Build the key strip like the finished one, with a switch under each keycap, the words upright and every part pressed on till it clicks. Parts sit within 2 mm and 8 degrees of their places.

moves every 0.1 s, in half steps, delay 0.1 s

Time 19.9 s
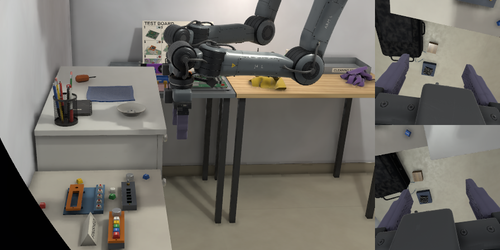C522 R493648670500600500487500599094e568596721 L498643588500600500487500599094e586598611

hold
B500501498
B499502491
B497504483
B496507474
B495509466
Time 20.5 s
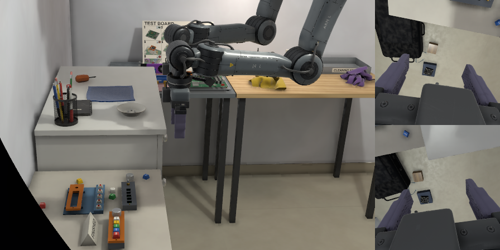C522 R494648673500600500491500600094e571596722 L496643591500600500491500600094e583598610

B494511458
B492512450
B491514444
B491516438
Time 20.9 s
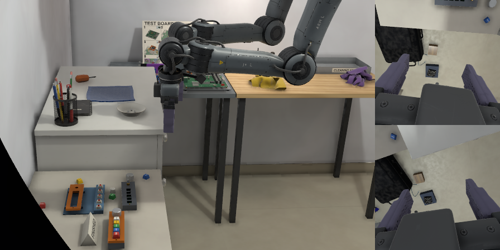C522 R498648684500600500504500600094e582596722 L489643603500600500505500600094e577598610

B491518433
B490519429
B490519425
B489520422
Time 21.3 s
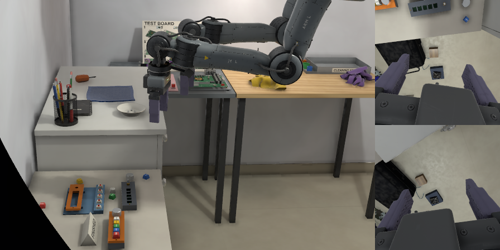C522 R505647697500600500522500597094e593596720 L481643619500600500523500597094e571598610

B489521420
B489521420
B489521420
B489520421
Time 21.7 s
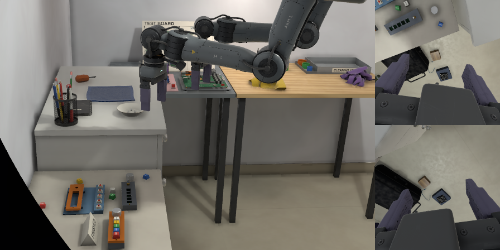C522 R519648713500600500545500589094e609596714 L476643644500600500546500589094e561598613

B489520423
B490519426
B490518430
B491517435
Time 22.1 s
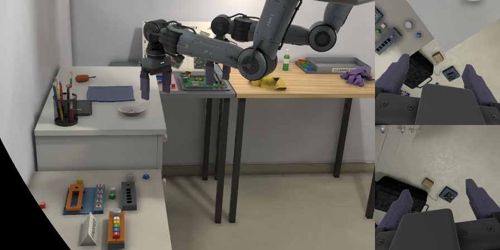C522 R537648727500600500567500574094e626596702 L478643670500600500568500574094e550598619

B491516440
B492514446
B493512452
B494510460
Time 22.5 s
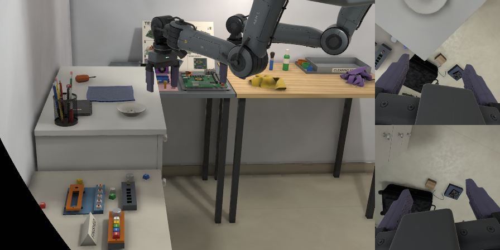C522 R551648732500600500580500561094e634596692 L483643688500600500580500560094e545598624

B495508468
B498505476
B501503485
B501501493
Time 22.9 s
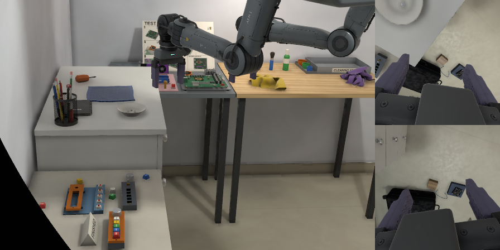C522 R559648734500600500584500553094e637596689 L487643696500600500585500553094e544598626

hold
hold
hold
hold
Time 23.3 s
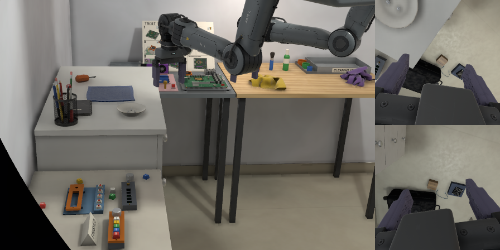C522 R559648735500600500585500552094e637596688 L487643697500600500585500552094e543598627

hold
E501500
E514499
E541496
E574492
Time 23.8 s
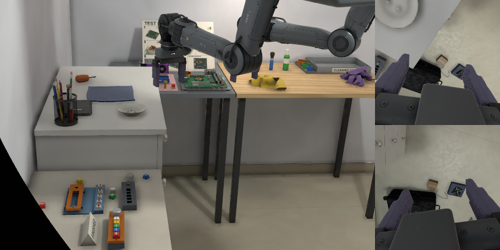C522 R559648735500600500585500552094e637596688 L487643697500600500585500552094e543598627

E600489
E609489
E598490
E569493
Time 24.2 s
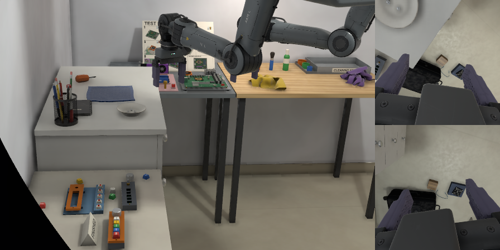C522 R559648735500600500585500552094e637596688 L487643697500600500585500552094e543598627

hold
hold
hold
hold
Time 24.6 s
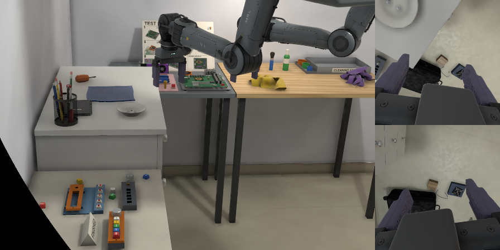C522 R559648735500600500585500552094e637596688 L487643697500600500585500552094e543598627

hold
hold
L498500496500500500460
L486504478500502500460
L470510455500506500460
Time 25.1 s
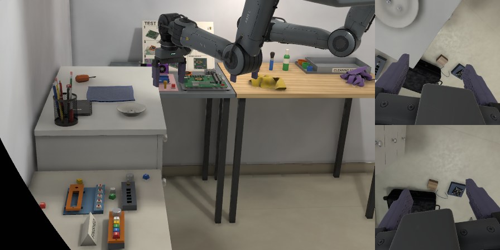C522 R559648735500600500585500552094e637596688 L486643696500600500586500552090e543598626

L455516431500508500460
L446518418500510500460
L445518412500510500464
L447516410500510500500
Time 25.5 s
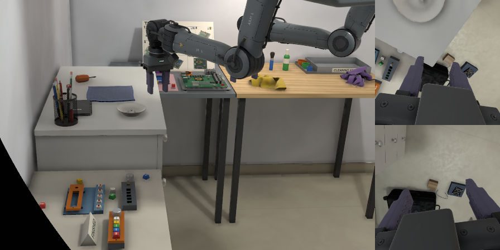C522 R559648735500600500585500552094e637596688 L475647678500600500589500545032e545599621

L449516408500510500500
L449514408500510502500
L451512407498510502500
L451510405498512500500
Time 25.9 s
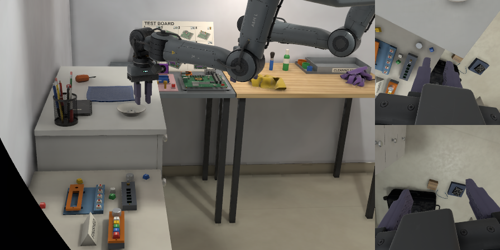C522 R559648735500600500585500552094e637596688 L465650661500600500592500539025e545599619

L453510405500512500500
L455508405500510500500
L460506403500510500500
L462502402500510502500
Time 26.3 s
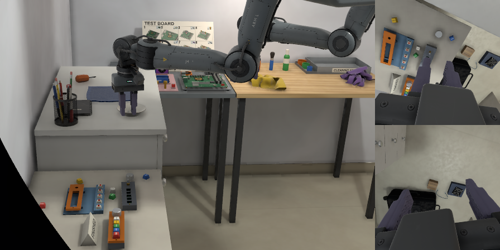C522 R559648735500600500585500552094e637596688 L454652637501600501595499530025e541599616

L464502400498510502500
L464502400498510500500
L466498400500512500500
L468496400500512500500
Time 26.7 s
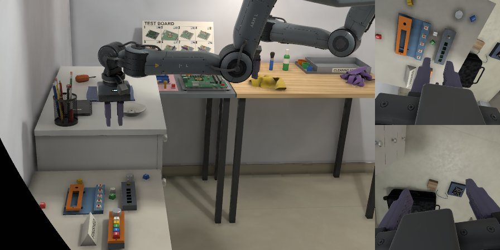C522 R559648735500600500585500552094e637596688 L447652617500600500597500523025e537598613

L472496399500510500500
L474494401500510502500
L478494417498508502500
L484496438498506500500
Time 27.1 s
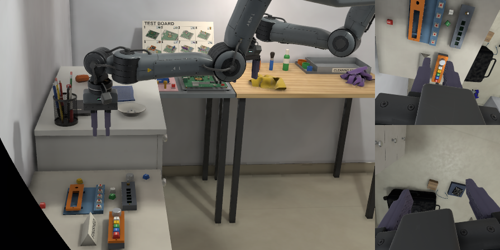C522 R559648735500600500585500552094e637596688 L440651593500600500599500514025e528596606

L491498467
hold
hold
hold
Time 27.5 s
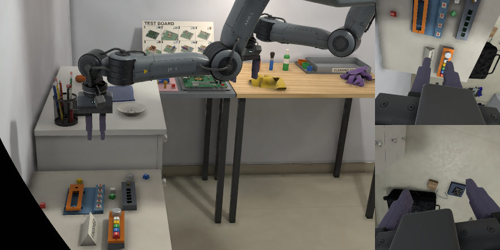C522 R559648735500600500585500552094e637596688 L439651589500600500599500513025e526595604

hold
R500502500 L500504500
R500510500e500510500 L502512500e500510500
R500522500e500524500 L500522500e500524502
R500532500e500534500 L500532500e500536502
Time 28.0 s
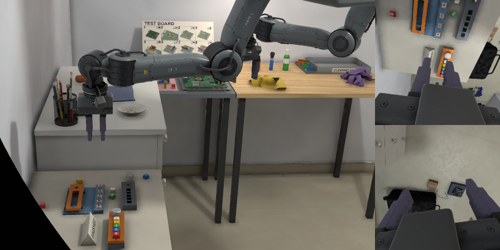C522 R559649735500600500585500552094e637598688 L439653589500600500599500513025e527597604

R500540500e500540500 L500540502e500540500
R500550500e500542500 L500548500e500542498
R500552500e500542500 L500552500e500542496
R500546500e500542500 L500546500e500542498
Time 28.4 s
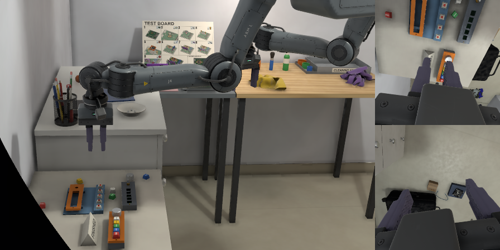C522 R559658735500600500585500552094e637605688 L439661589500600500599500513025e527604604

R500542500e500542500 L500542500e502542500
R500538500e500542500 L500538500e500542502
R500540500e500542500 L500540500e500542500
R500540500e500542500 L500540500e500542500
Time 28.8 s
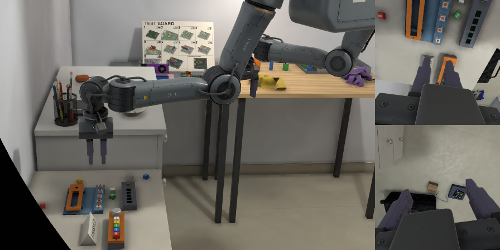C522 R559669735500600500585500552094e637616688 L439672589500600500599500513025e527616604

R500542500e500542500 L500542500e500542500
R500542500e500542500 L500542500e500542500
R500542500e500542500 L500542500e500542500
R500542500e500542500 L500542500e500542500
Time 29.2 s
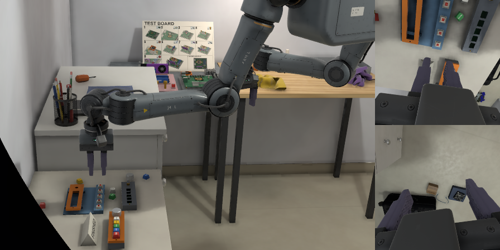C522 R559677735500600500585500552094e637624688 L439680589500600500599500513025e527623604

R500542500e500542500 L500542500e500542500
R500542500e500542500 L500542500e500542500
R500540500e500542500 L500540500e500542500
R500540500e500542500 L500540500e500542500
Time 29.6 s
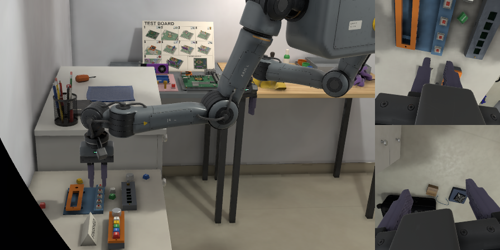C522 R559688735500600500585500552094e637635688 L439691589500600500599500513025e527634603

R500538500e500542500 L500538500e500542502
R500530500e500542500 L500530500e500542504
R500516500e500528500 L500518500e500528504
R500506500
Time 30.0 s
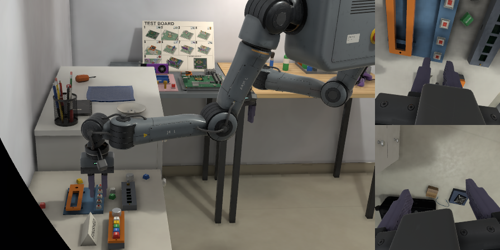C522 R559695735500600500585500553094e637644688 L439699589500600500599500513025e527643604

hold
hold
hold
hold
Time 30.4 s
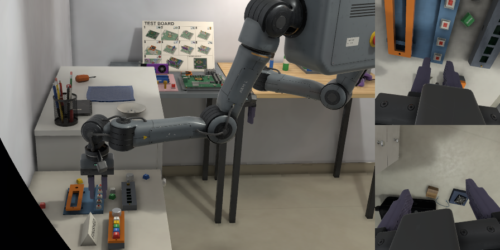C522 R559695735500600500585500552094e637643688 L439699589500600500599500513025e527643604

L500514500500502500496
L500528498
L502534498500502500500
L502532498
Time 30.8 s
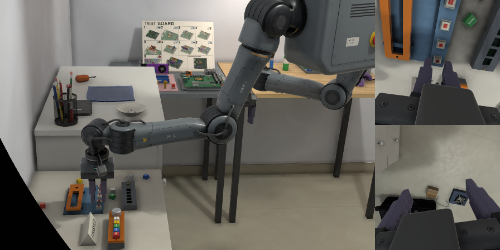C522 R559695735500600500585500552094e637643688 L439704589500600500599500512021e527643602

L500524500
L498516500
L498514500
L500512500
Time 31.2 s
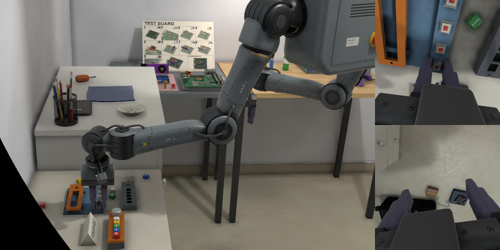C522 R559695735500600500585500552094e637643688 L439708589500600500599500512021e527642601

hold
hold
L502502500
L502498500
hold
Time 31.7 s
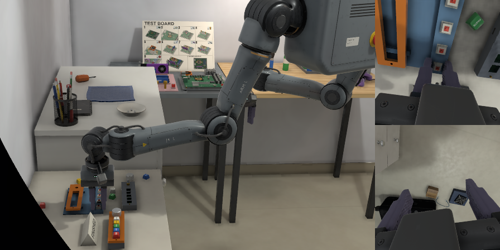C522 R559695735500600500585500552094e637643688 L439708589500600500599500512021e527642601

hold
L498498500500500500479
hold
L500500500
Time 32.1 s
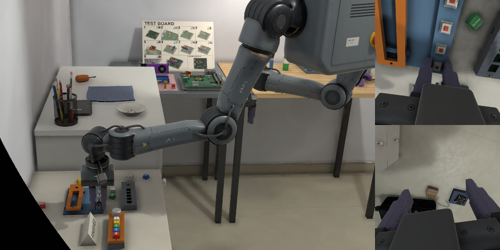C522 R559695735500600500585500552094e637643688 L439708589500600500599500512020e526642601

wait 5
L500500500500500500510
L500500500500500500506
hold
hold
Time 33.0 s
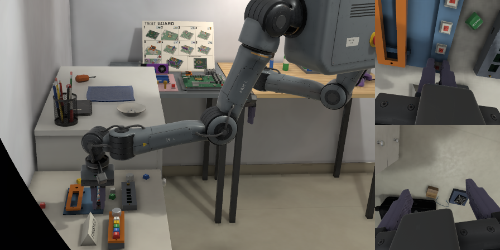C522 R559695735500600500585500552094e637643688 L439708589500600500599500512013e527642601

hold
hold
L500502500
hold
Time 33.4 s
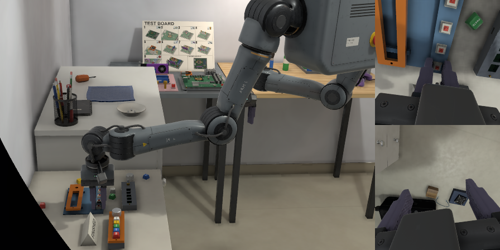C522 R559695735500600500585500552094e637643688 L439708589500600500599500512019e527642601

L500502500500500500481
hold
hold
hold
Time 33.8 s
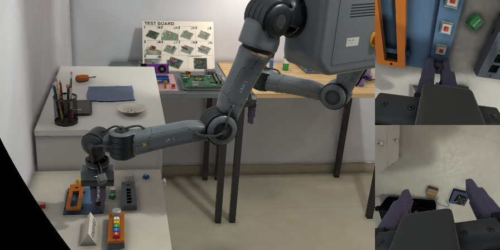C522 R559695735500600500585500552094e637643688 L439708589500600500599500512014e526642601

hold
hold
L500500500500500500510
L500500500500500500505
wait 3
L500498500
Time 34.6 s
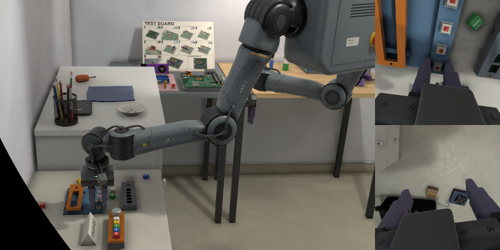C522 R559695735500600500585500552094e637643688 L439708589500600500599500512022e526642601

L500498500500500500481
hold
hold
hold
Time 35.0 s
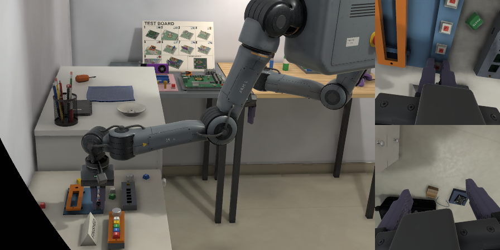C522 R559695735500600500585500552094e637643688 L439708589500600500599500512013e526642601

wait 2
L502478500
L508458501
L533456511
L562464520
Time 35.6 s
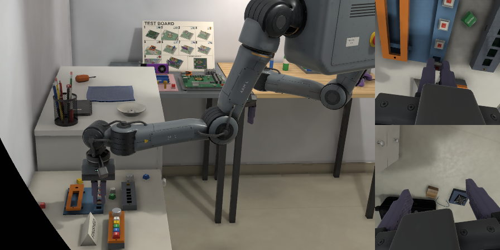C522 R559695735500600500585500552094e637643688 L441702589500600500599500512013e527643603

L582482526500498500500
L584496525
L568506519500498498500
L545510515500498498500
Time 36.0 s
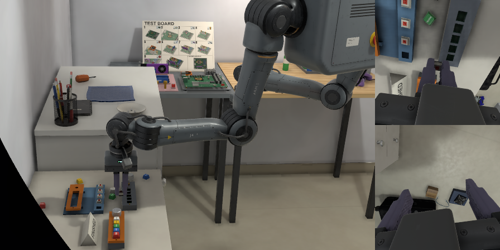C522 R560695735500600500585500552094e637643689 L457698594499600500599501513013e542647612

L521512508
L508512503
L502508498
hold
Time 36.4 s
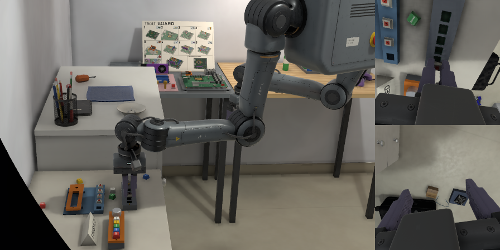C522 R559695735500600500585500552094e637643688 L462701596500600500599500513013e548648613

hold
L498500502
L498502502
L498512500
L500520500
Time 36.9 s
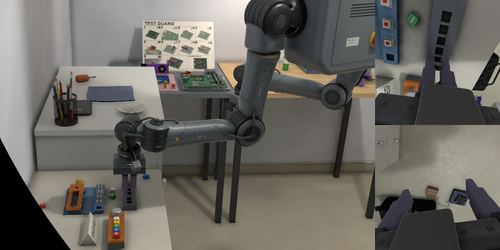C522 R559695735500600500585500552094e637643688 L462701596500600500599500513013e548648613

L500522500
L500520500
L500518500
L500524500
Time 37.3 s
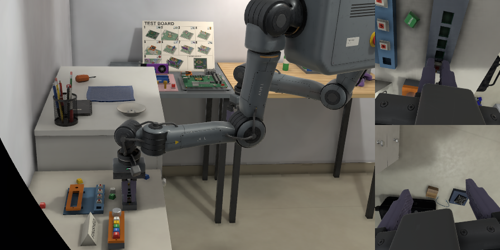C522 R559695735500600500585500552094e637643688 L462705596500600500599500513013e548648610

L500528500
L500530500
hold
L500528500
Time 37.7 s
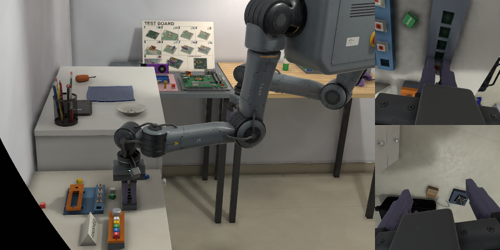C522 R559696735500600500585500552094e637643688 L462706596501600500599499513013e548648610

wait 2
L500514500
L500502500500500502512
L500500500
hold
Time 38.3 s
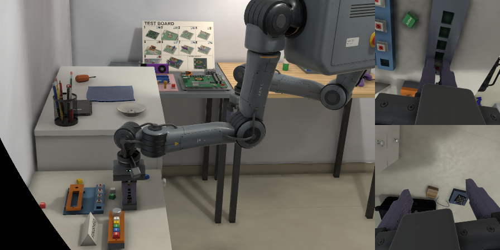C522 R559695735500600500585500552094e637644688 L462706596501600500599499513013e548648610

hold
hold
hold
L498496500
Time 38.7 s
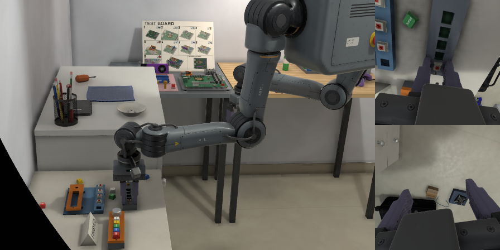C522 R559695735500600500585500552094e637643688 L462706596500600500599500513025e549648610

L496480502
L490464501
L462468502
L431480503500502500500
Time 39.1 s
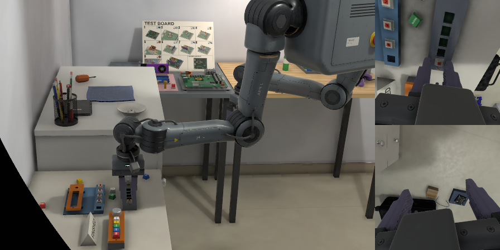C522 R560695735500600500585500552094e637643688 L460701596500600500599500513025e548648612

L415492503
L415500503500502500500
L435508504
L458512502
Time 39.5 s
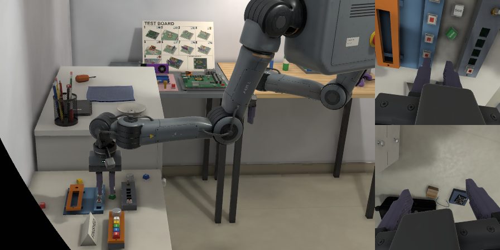C522 R559695735500600500585500552094e637643688 L441700597500600500599500512025e529644606

L482514500
L494512501
hold
L500502500
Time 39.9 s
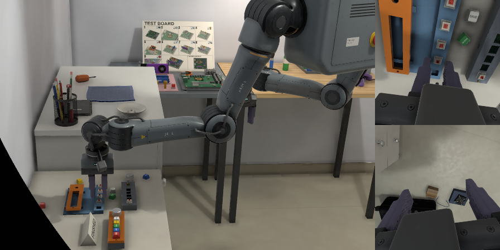C522 R559695735500600500585500552094e637643688 L438702597500600500599500512025e526643605

hold
hold
L502512498
L502524498
L502524498
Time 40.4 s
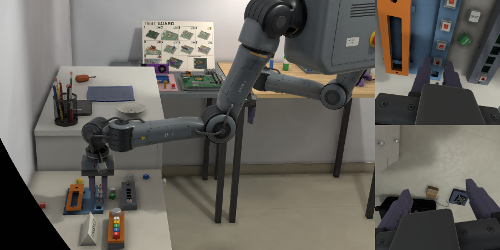C522 R559695735500600500585500552094e637643688 L438704597500600500599500512025e526643604

L502518500
L500510500
L500504500
hold
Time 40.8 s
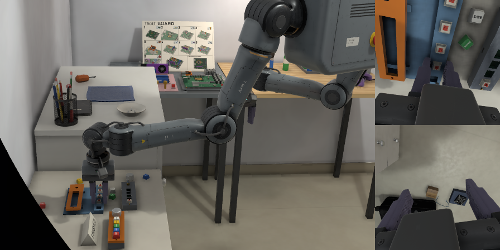C522 R559695735500600500585500552094e637643688 L438708597500600500599500512025e526643603

L500500500500502500475
hold
hold
hold
hold
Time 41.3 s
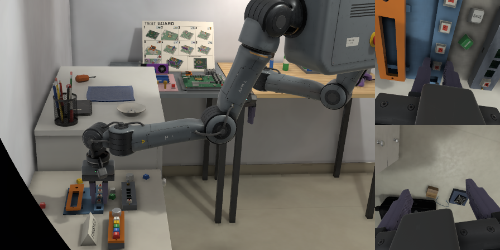C522 R559695735500600500585500552094e637643688 L439708597500600500599500511018e526643603

hold
hold
hold
L500480500
L506460503
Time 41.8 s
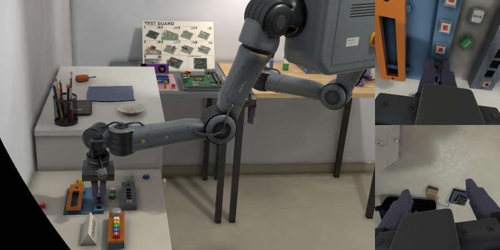C522 R559695735500600500585500552094e637643688 L438706597500600500599500511013e527643603

L533456507500498500500
L563462510
L583480512500498498500
L585496513500498498500
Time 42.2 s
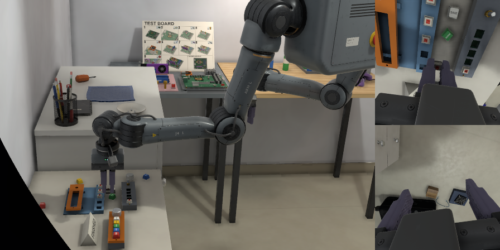C522 R560695735500600500585500552094e637643689 L450698599500600500599500512013e538646611

L569506509
L548512507
L522512504
L506512501
